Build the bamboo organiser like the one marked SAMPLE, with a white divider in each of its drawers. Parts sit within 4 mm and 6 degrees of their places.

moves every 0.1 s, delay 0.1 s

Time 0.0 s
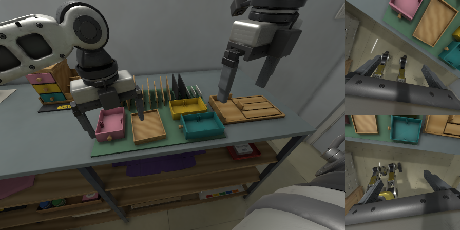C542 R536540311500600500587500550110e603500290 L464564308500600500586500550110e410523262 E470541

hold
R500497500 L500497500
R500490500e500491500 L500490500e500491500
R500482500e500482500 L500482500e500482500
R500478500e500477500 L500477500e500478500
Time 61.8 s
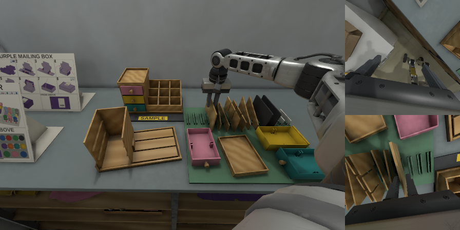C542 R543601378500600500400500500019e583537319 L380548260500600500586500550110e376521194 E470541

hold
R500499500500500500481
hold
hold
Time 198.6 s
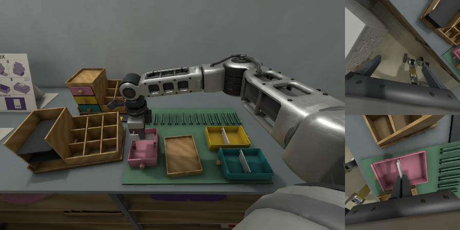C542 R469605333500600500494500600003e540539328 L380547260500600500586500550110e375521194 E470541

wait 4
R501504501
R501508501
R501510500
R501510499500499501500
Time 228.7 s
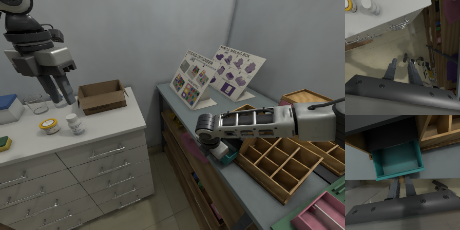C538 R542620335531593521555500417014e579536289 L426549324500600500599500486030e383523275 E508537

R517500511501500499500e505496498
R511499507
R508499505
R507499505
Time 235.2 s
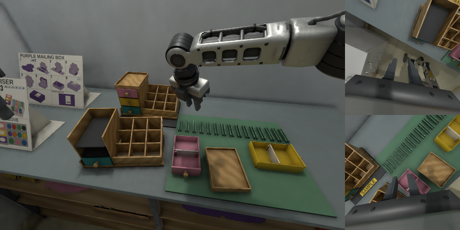C540 R505572349523592531581500441025e560511310 L396548294500600500598500521030e372522232 E488540

hold
hold
hold
hold
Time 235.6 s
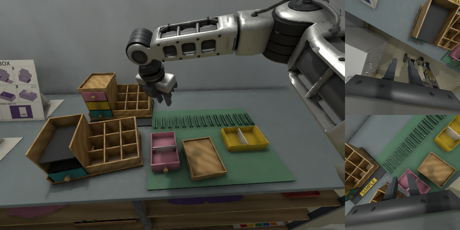C541 R491572349519592533587500450025e550511316 L389548282500600500595500532030e372522218 E482540

hold
hold
R508502509500493500500
R517504518500485500503
R529508524500478500500
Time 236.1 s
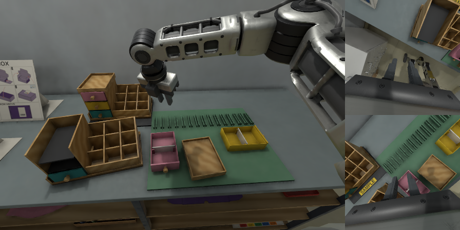C541 R494573353515592535592500460029e555512316 L389548282500600500595500532030e372522218 E482540

R539510525500473500500
R548511522500472500500e557509488
R553512516500472500500e559510482
R556512510500473500500e559513476
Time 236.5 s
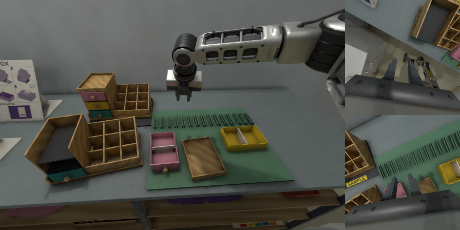C541 R514578362499592538600500501028e579516311 L389548282500600500595500532030e372522218 E482540

R557513506500475500503e556515471
R557512502500476500500e550516468
R558512499500476499500e545517465
R558513497500477499500e538516465
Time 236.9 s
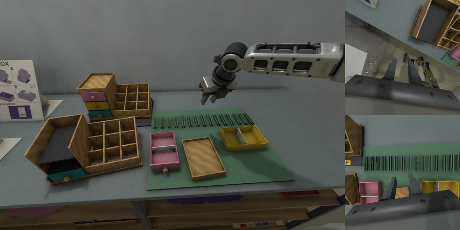C541 R539583364485592536593501537031e602523298 L389548282500600500595500532030e372522218 E482540

R558513496500477500500e532512464
R558513494500477500500
R558513492500477499500
R558513490500476499500
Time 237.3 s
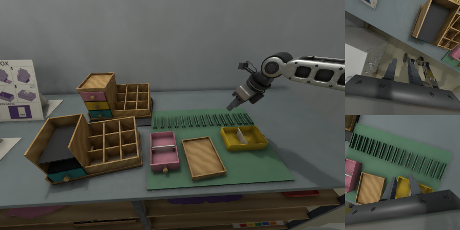C541 R565589361474592528575501566031e614529283 L389548282500600500595500532030e372522218 E482540

R557514488501474499500
R555516486501472499500
R553517485500470500500
R544518486500470500500
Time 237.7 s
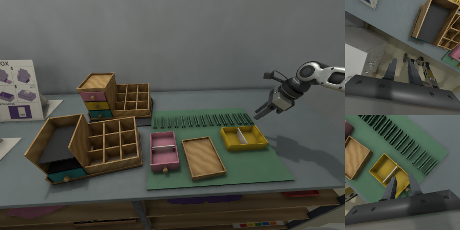C541 R587595356465592518548500588031e618531277 L389548282500600500595500532030e372522218 E482540

R534519486500472499500
R521520489500475499500
R512520491500478500500
R505520493501482500500
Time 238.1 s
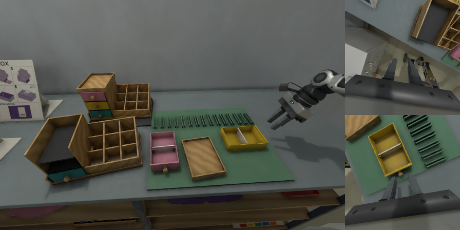C541 R600604350460592502506501600031e615532281 L389548282500600500595500532030e372522218 E482540

R501518495501487499500
R499511498500493499500
hold
R500500500500499500500
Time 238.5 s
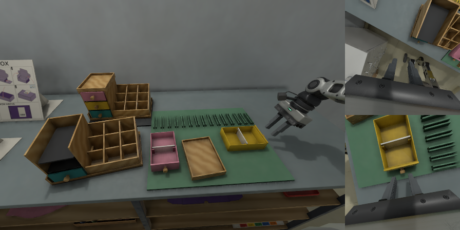C541 R601609349461592497493500600031e614533283 L389548282500600500595500532030e372522218 E482540

hold
hold
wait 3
R499500501
hold
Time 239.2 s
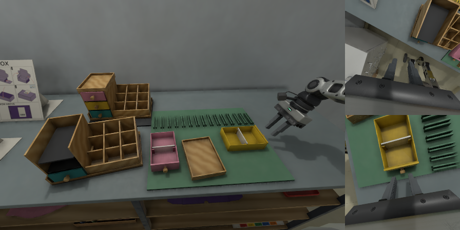C541 R601609349461592497493500600031e614533284 L389548282500600500595500532030e372522218 E482540

hold
hold
R498509500
R495518500500501500500e496501508
R492523500
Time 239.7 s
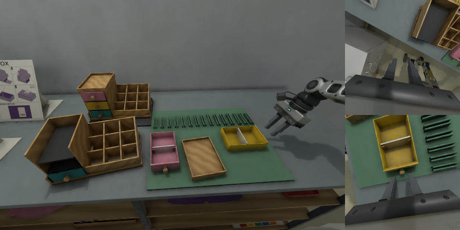C541 R600610349461592497493500600031e613534284 L389548282500600500595500532030e372522218 E482540

R490522500
R491517499
R491510500
R495505500
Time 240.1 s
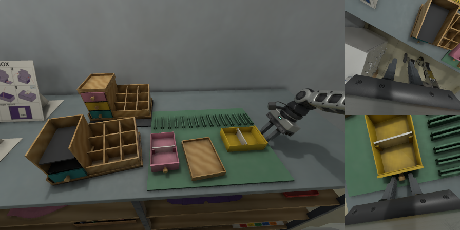C541 R596620349461592497493500600031e611536287 L389549282500600500595500532030e372522218 E482540

hold
hold
R500499500500500500468
hold
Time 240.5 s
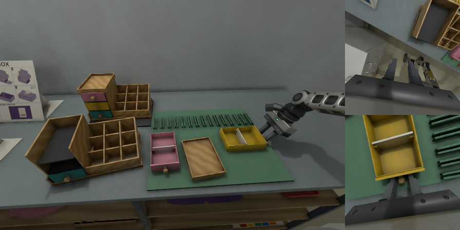C541 R595622349461592497493500600031e611536288 L389549282500600500595500532030e372522218 E482540

hold
hold
R500499500
R500492500
R500483500
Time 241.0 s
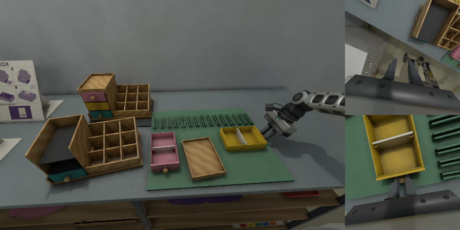C541 R595621349461592497493500600014e611536287 L389549282500600500595500532030e372522218 E482540

R500474500
R500469500
R500474500
R500482500
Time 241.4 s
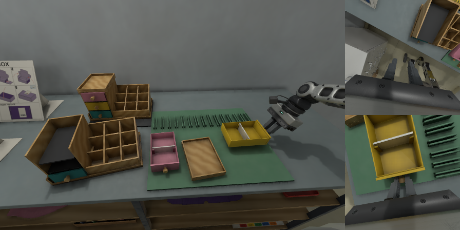C541 R595610349461592498493500600014e614533283 L389549282500600500595500532030e372522218 E482540

R499491500
R499497500
hold
hold
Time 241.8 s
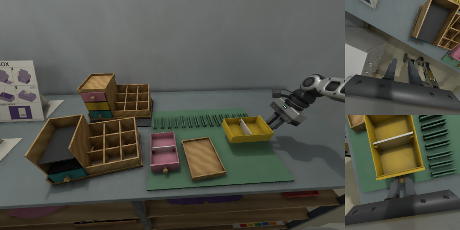C541 R595606349461592497493500600014e615533282 L389549282500600500595500532030e372522218 E482540

R500500500
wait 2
R500491500
R500483500
R500481500
R500486499
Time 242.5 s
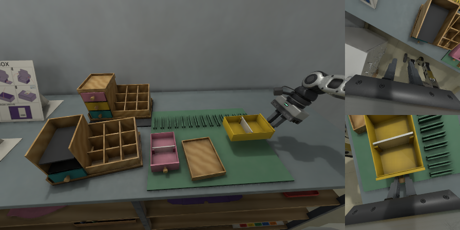C541 R595602349461592497494500600014e615532281 L389549282500600500595500532030e372522218 E482540

R500492500
hold
hold
hold
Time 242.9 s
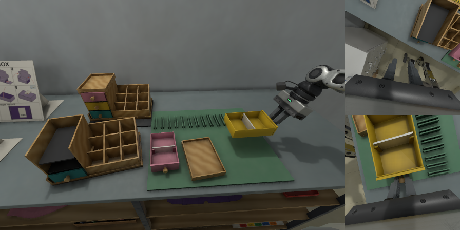C541 R595599349461592497493500600014e616532281 L389549282500600500595500532030e372522218 E482540

B497500500
B487500498
B474500494
B461500491
B450501490
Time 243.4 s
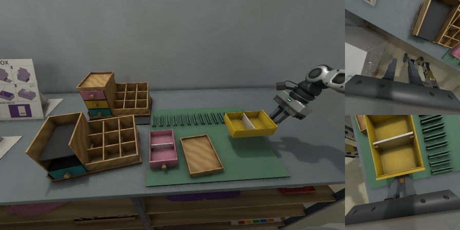C541 R595599349462592497493501600014e616532280 L389549282500600500595500532030e372522217 E482540

B443501489
B440501487
B440500487
B444500488
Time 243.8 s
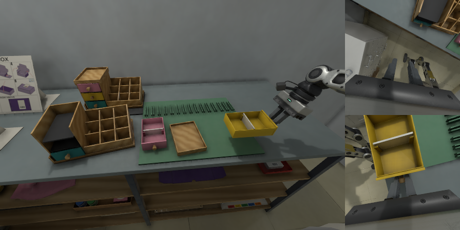C541 R595599349461592497493500600014e616532281 L389549282500600500595500532030e372522218 E482540

B451501490
B461501492
B473500494
B487500497
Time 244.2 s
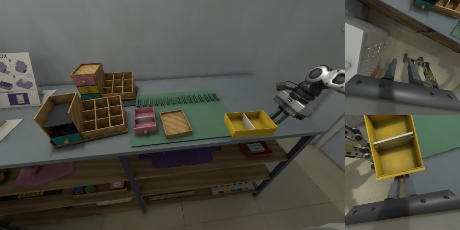C541 R595599349461592498493500600014e615532281 L389549282500600500595500532030e372522218 E482540

B499500503
B505500513
B509500526
R499499500 L499500499 B512500539
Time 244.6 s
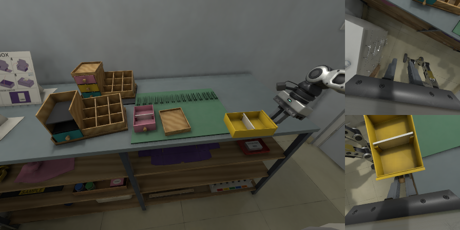C541 R595599349461592497493500600014e614532283 L389549282500600500595500532030e372522217 E482540

L499500499 B514501551
R498500501 B517501560
L499500499 B519501566
B520501571
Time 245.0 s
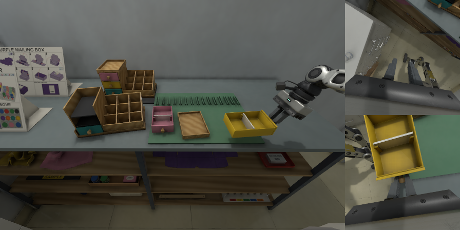C541 R595599349461592497493500600014e615532281 L389549282500600500595500532030e372522218 E482540

B521502574
R499499500 B522502574
B521502571
B519501566
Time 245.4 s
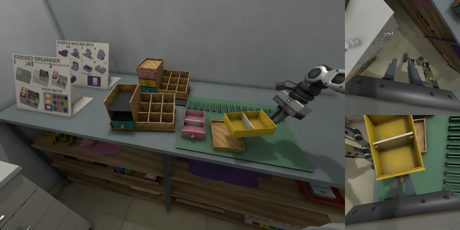C541 R595599350461592497493500600014e615532281 L389549281500600500595500532030e372522217 E482540

B517501558
B514501549
R501500499 B511500539
B508500527
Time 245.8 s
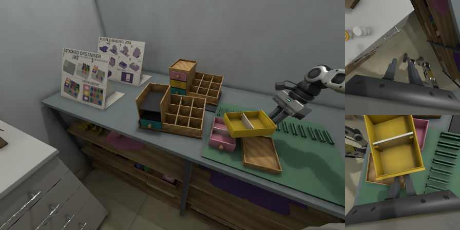C541 R594599349461592497493500600014e615532281 L389549281500600500595500532030e372522217 E482540

L501500500 B504500513
R502499499 L501500501
hold
hold
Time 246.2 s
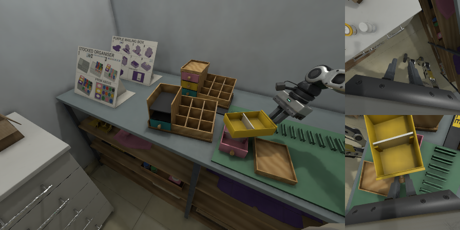C541 R595599349461592497493500600014e616532280 L389549282500600500595500532030e372522218 E482540

hold
hold
E490496
E465487
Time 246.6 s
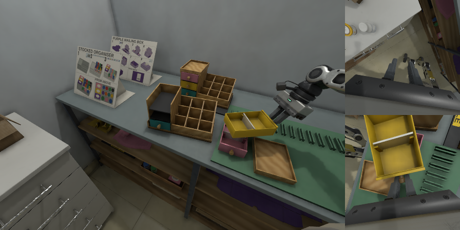C541 R595599349461592497493500600014e616532280 L389549282500600500595500532030e372522218 E482540

E435477
E416470
E418471
E441479
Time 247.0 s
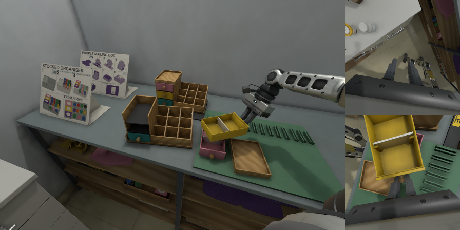C535 R558601369463592487467500594014e596534309 L378551250500600500583500556030e378525183 E466535

hold
hold
hold
hold
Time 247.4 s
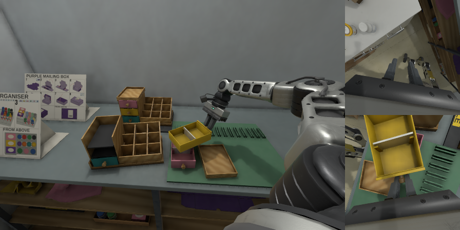C532 R535603376466592482453500588014e582536322 L375553230500600500573500568030e386526165 E457532

hold
hold
R492495494500501500500
R482490486500503500500
R472486478500505501500
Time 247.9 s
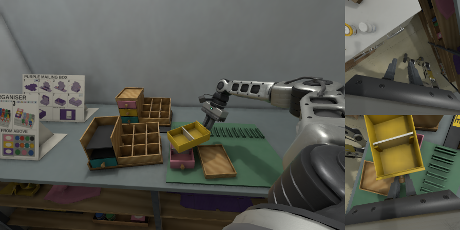C532 R532602375466592482454500589014e584536321 L375553230500600500573500568030e386526165 E457531

R463484471499507501500
R457484466499508501500
R454484464499509501500
R453486462499510502500
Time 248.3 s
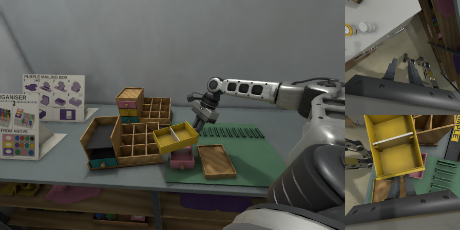C532 R516595361464592486464500593014e586535319 L375553230500600500573500568030e386526165 E457531

R452488461499510502500
R452490460499510501500
R452492460499511501500
R452494461500512502500e478493516 Le500500501
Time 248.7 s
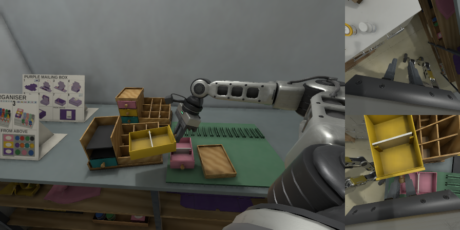C532 R495590344461592492479500598014e582535323 L375553230500600500573500568030e386526165 E457531

R453495461499513502500
R453496460499514501500
R453498460499515501500
R453500460500517502500e447491521
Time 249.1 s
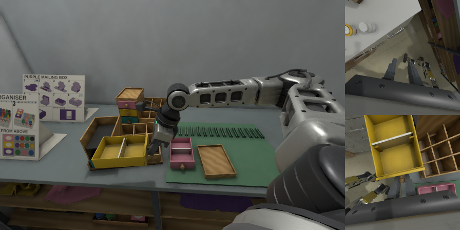C532 R477589329459591499496500600014e571532329 L375553230500600500573500568030e386526165 E457531

R454502460499518502500e437490517
R455504461499520502500
R455506461500522502500
R456509461500526502500
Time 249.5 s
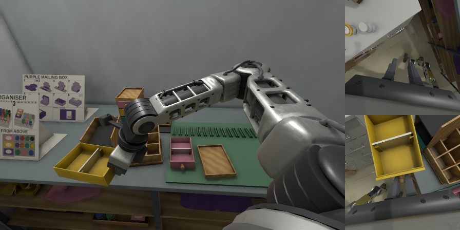C532 R456590311459591510523500597014e543529337 L375553230500600500573500568030e386526165 E457531

R459513463500529503500e417507485
R468515469500530503500
R477516477501530502500
R486516485501527502500
